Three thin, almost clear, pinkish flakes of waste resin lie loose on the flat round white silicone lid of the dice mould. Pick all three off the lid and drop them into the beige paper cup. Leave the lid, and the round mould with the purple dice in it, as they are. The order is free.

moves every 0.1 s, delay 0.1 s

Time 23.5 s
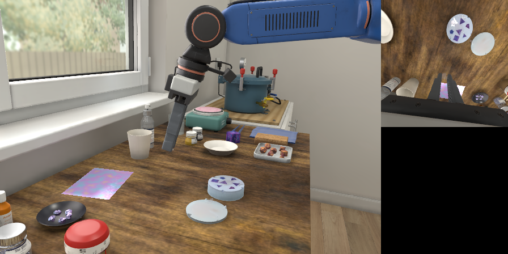C515 R485556416474596504488501401018

R473490545507486511500
R472491545508486511500
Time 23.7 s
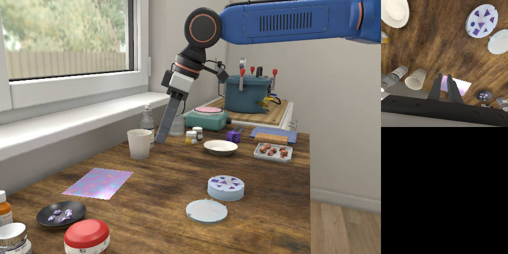C515 R479554426466594505500506400018

R472493546508487510500
R473496545507489509500
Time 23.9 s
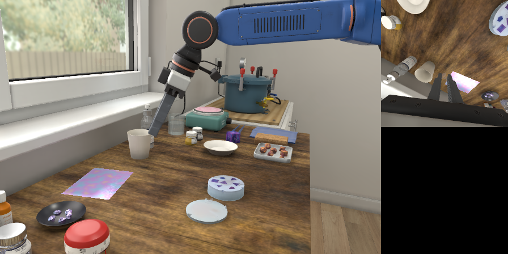C515 R473553437459591507510512401018

R475505540505493506500
R480512533
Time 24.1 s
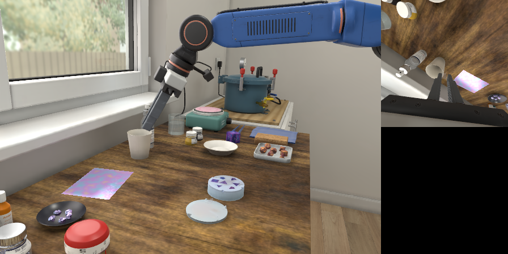C515 R468553446453588507516517403018

R488514519
R496512507
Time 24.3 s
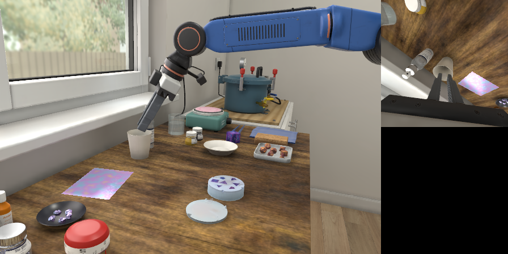C515 R463556453453588508517518403018

R500506500
hold
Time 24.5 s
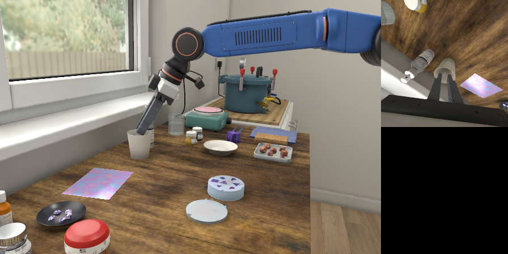C515 R463559454452588508517518403018

hold
hold
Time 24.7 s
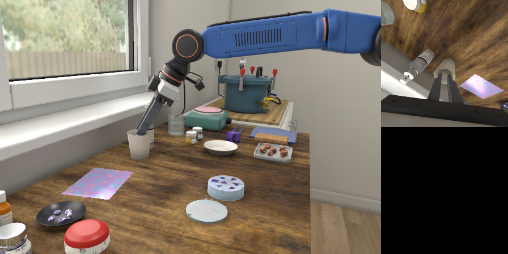C515 R463559454452587508517518403017

R502498500
hold
hold
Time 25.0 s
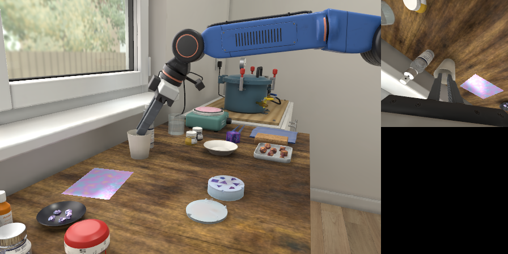C515 R463559454452587508517518403017

hold
R501498499500500500506
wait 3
